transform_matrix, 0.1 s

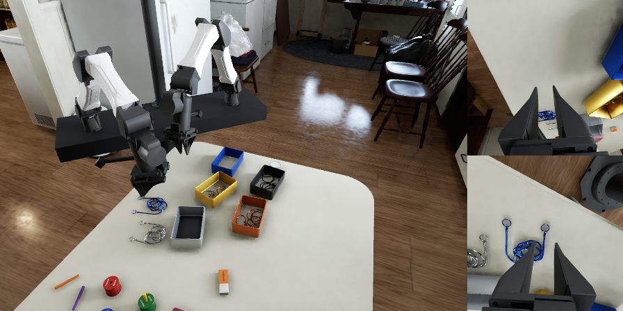R 477 -182 35, 5 12 -99, -91 41 0, 28. L 364 -13 65, 27 -23 -94, 64 77 0, 22. Camera 1220 -210 679, -74 33 -59, 40 92 2
right matrix: -0.408 -0.911 0.053 0.477 -0.903 0.412 0.121 -0.182 -0.132 0.002 -0.991 0.035; gripper: 0.028
left matrix: -0.721 0.639 0.270 0.364 0.596 0.769 -0.229 -0.013 -0.354 -0.004 -0.935 0.065; gripper: 0.022

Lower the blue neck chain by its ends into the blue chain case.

right matrix: -0.481 -0.874 0.063 0.478 -0.867 0.485 0.112 -0.183 -0.129 0.000 -0.992 0.026
left matrix: -0.721 0.638 0.270 0.364 0.595 0.770 -0.230 -0.013 -0.355 -0.005 -0.935 0.065
